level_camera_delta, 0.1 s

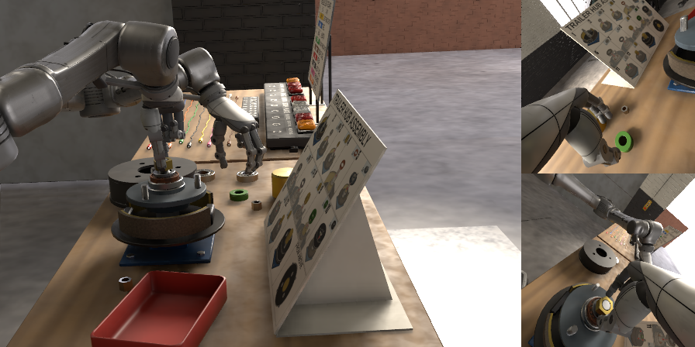R -189 314 1109, 0 100 0, 0 0 100, 23, tips 14 24 134, 16 79 136, 7 47 74, -10 44 66. L -70 407 1361, -1 100 0, -87 -1 50, 54, tips 13 -15 134, 26 -86 136, 7 -86 135, -11 -43 71. Base. Camera 487, -1 30 95, 100 4 0

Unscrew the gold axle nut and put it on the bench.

R500500500500510500501t500499500i500501500m499500505r500500505 L500500500500500500499t500500500i500501500m500500500r500500500 B500500500
